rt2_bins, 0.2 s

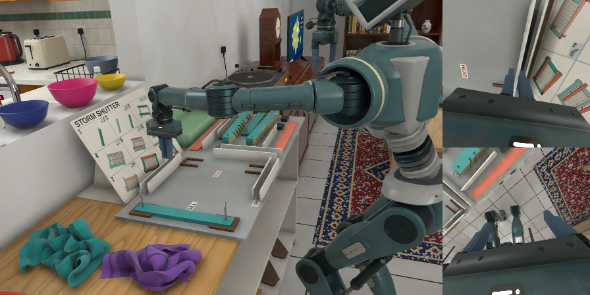R 365 -201 324, 0 0 -100, 0 -100 0, 110. L 587 411 97, 0 0 -100, 93 37 0, 10. Base. Camera -398 1111 616, 66 -64 -39, -71 -70 -5

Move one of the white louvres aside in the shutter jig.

0 128 128 128 128 128 128 0 131 132 122 129 129 135 231 128 128 128
